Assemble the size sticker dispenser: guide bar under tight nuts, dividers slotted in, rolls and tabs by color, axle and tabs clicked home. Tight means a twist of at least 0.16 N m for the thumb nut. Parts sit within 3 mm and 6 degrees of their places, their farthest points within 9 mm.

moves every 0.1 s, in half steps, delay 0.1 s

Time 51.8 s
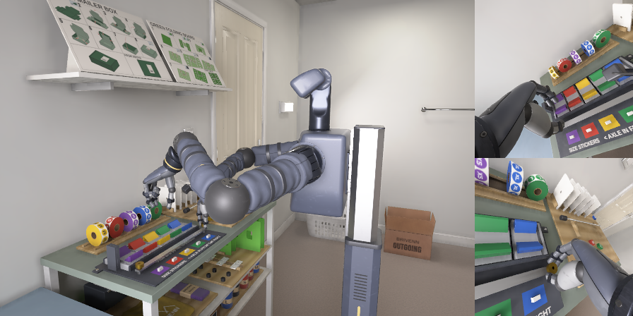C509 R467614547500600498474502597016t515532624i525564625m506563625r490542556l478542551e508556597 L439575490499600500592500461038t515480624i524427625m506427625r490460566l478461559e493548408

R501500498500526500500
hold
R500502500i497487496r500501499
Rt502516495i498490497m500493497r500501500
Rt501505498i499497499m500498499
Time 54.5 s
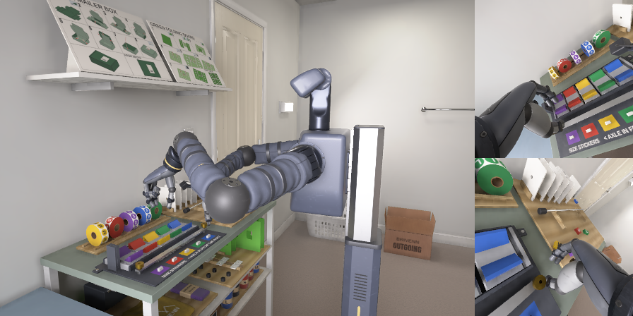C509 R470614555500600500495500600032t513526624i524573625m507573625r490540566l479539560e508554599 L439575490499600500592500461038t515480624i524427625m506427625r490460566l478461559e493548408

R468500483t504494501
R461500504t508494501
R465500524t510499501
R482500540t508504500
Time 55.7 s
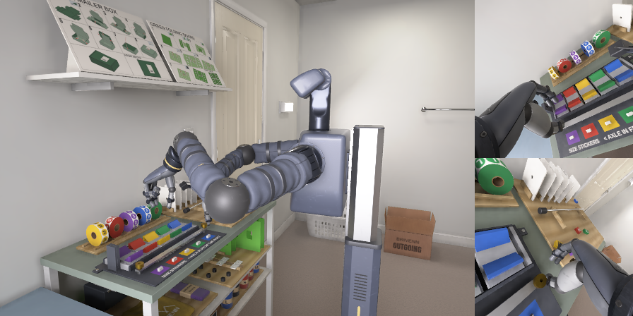C509 R470614555500600500495500600029t514529623i524573625m507573625r490540566l479539560e508553598 L439575490499600500592500461038t515480624i524427625m506427625r490460566l478461559e493548409

R461500491t504490502
R461500514t508494501
R474500533t509500501
R494500542t507505500
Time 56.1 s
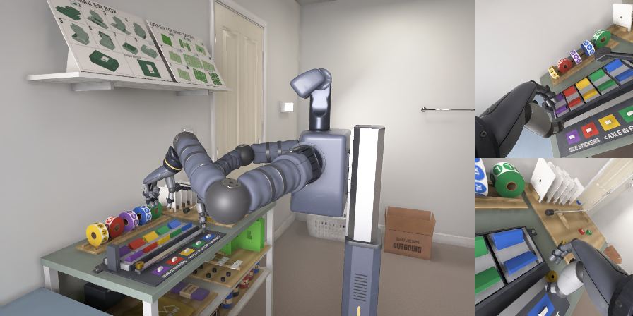C509 R464614552500600500494500600045t511513625i524573625m507573625r490540566l479539560e507552593 L439575489499600500592501461038t515480624i524427625m506427625r490460566l478461559e493548408

R514500541t503509500
R532500525t499511499
R540502505t494509499e508512522
R535502482t492503499
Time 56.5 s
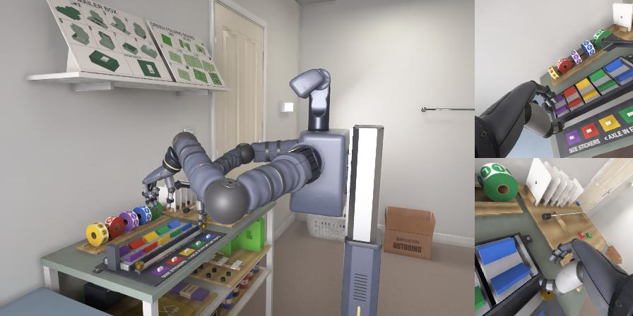C509 R465614559499600500495500600037t524521625i524573625m507573625r490540566l479539560e508551600 L439575490500600500592500461038t515480624i524427625m506427625r490460566l478461559e493548408

R522502465t492498500
R499502460t494495501
R478502465t497492501
R465500484t500492501
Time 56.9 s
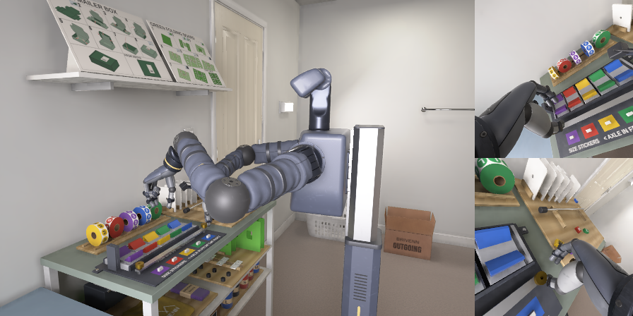C509 R470614554500600500495500600031t512527623i524573625m507573625r490540566l479539560e508553597 L439575490499600500592500461038t515480624i524427625m506427625r490460566l478461559e493548408

R460500506t506493501
R468500527t509498501
R482500540t509504501
R505500542t506509500
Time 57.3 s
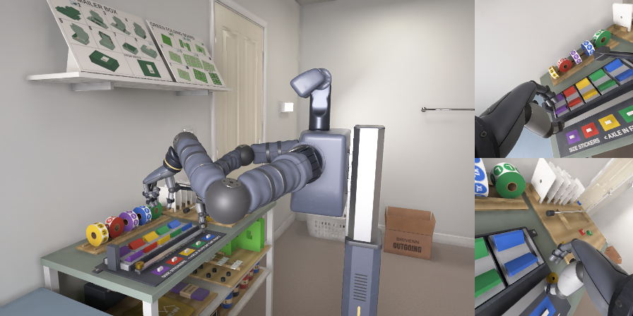C509 R463614552500600499494501600047t512511624i524573625m507573625r490540566l479539560e507552593 L439575489499600500592500461038t515480624i524427625m506427625r490460566l478461559e493548408

R525500534t501512500
R537500517t496511499
R540502494t493506499
R528502473t492501500
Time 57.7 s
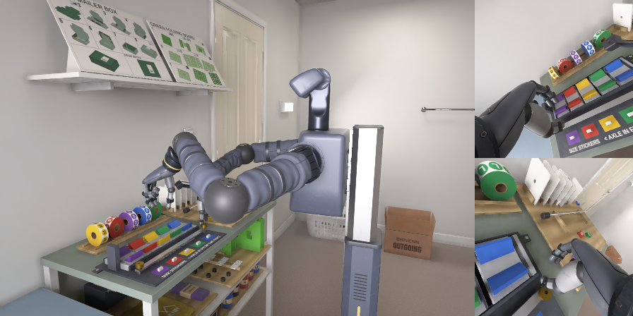C509 R466614559500600499495500600034t522523624i524573625m507573625r490540566l479539560e508552600 L439575490500600500592500461038t515480624i524427625m506427625r490460566l478461559e493548408

R513500462t494497500
R503500472t496494501
Rt499492501
Rt500493501
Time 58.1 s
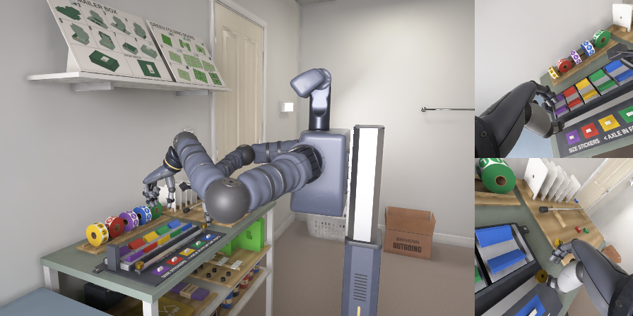C509 R470614553500600500495500600032t513526623i524573625m507573625r490540566l479539560e508553597 L439575490500600500592500461038t515480624i524427625m506427625r490460566l478461559e493548408

Rt502494501
hold
R499500497t503497500e496472494
Rt503497500e492438487
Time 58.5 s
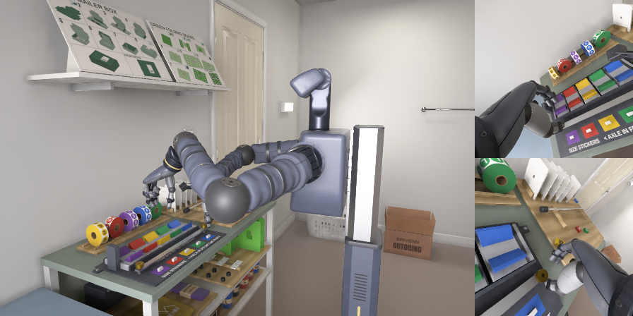C509 R470614553500600500495500600038t512520624i524573625m507573625r490540566l479539560e508553597 L439575490499600500592500461038t515480624i524427625m506427625r490460566l478461559e493548408

Rt503498500e492420478 Le500500500
Re496416473
Rt504500500e499416464
Re503422459
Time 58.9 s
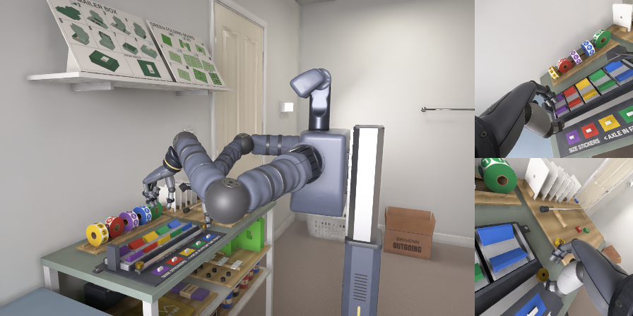C509 R470614553500600500495500600040t514518624i524573625m507573625r490540566l479539560e506538593 L439575490499600500592500461038t515480624i524427625m506427625r490460566l478461559e493548408

Re507426454
Rt503501500e510432446
R491500497
R477500488t504502500
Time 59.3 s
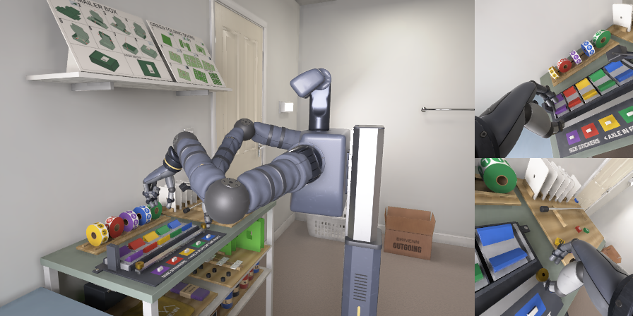C509 R470614553500600500495500600040t514518624i524573625m507573625r490540566l479539560e507522583 L439575490499600500592500461038t515480624i524427625m506427625r490460566l478461559e493548408

R466500493e493526496
R462500506t505504500e492536512
R471500524t504506500e494534530
R485500537t502508500e498528544 Le503494499
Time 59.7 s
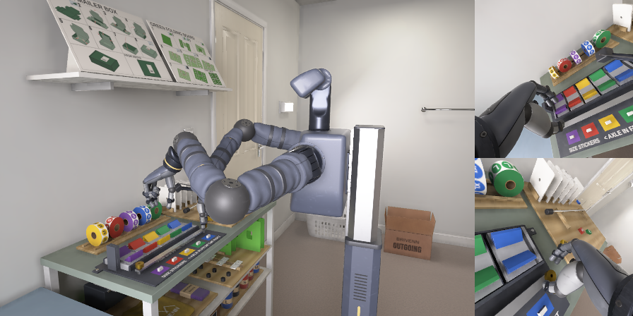C509 R464614551500600500494500600043t516515625i524573625m507573625r490540566l479539560e507525581 L439575489499600500592500461038t515480624i524427625m506427625r490460566l478461559e493548408

R506500538e502520551
R523500531t499506500e502520549
R533500513t497503500e503522541
R536500493t496501500e502522526
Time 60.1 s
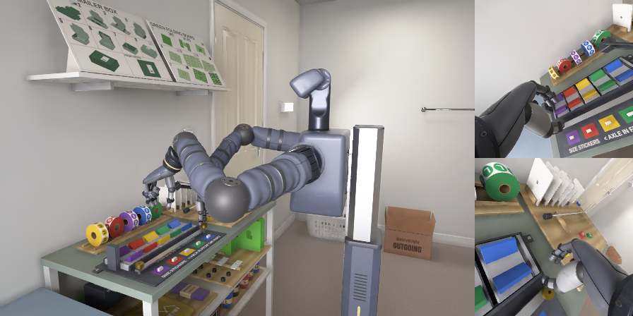C509 R464614559500600500495500600035t520523625i524573625m507573625r490540566l479539560e507530591 L439575490500600500592500461038t515480624i524427625m506427625r490460566l478461559e493548408

R527500477t497497500e497530508
R513500467t497495500e494520485
R501494465t498493500e495498471
R494484468t500491500
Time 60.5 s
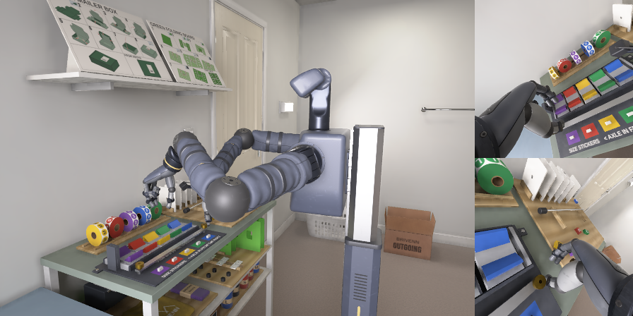C509 R470614555500600500495500600031t514527624i524573625m507573625r490540566l479539560e507535594 L439575490499600500592500461038t515480624i524427625m506427625r490460566l478461559e493547408

R485480470500472500500t502490500
R479484470500430500500t503493500
R485492476500402500500t501499500
R494496492500394500500t501503500
